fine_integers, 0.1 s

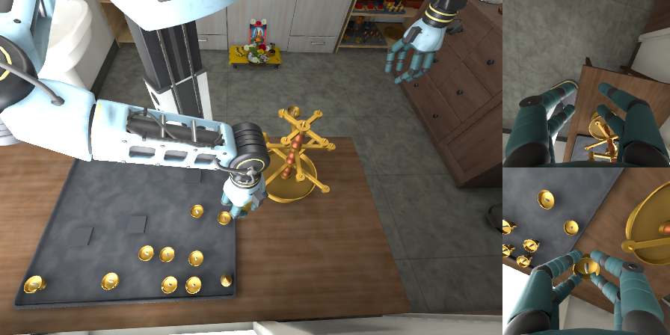R 468 -168 163, 1 0 -100, 10 99 0, 10, tips 19 -12 130, 19 14 130, -19 14 131, -19 -13 131. L 502 379 299, 0 0 -100, 88 -47 0, 32, tips 19 24 131, 19 -24 131, -19 -24 131, -19 24 131. Base. Camera 622 -321 686, -36 39 -85, 68 74 5
46777,-16760,16339,1591,31279,-6,987,1891,-1229,13048,1857,1378,13042,-1857,1391,13086,-1857,-1271,13066,50218,37942,29891,26884,16181,-6,3197,1881,2416,13127,1857,-2401,13070,-1857,-2448,13078,-1857,2415,13098,0,0,0

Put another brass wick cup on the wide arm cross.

45486,-11105,19289,-1147,31430,-44,0,1815,-426,12735,1857,133,12545,-1857,-61,12498,-1857,13,12484,50225,37967,29891,26885,16180,-6,3208,1883,2417,13124,1857,-2488,13059,-1857,-2438,13074,-1857,2471,13094,6,0,-3
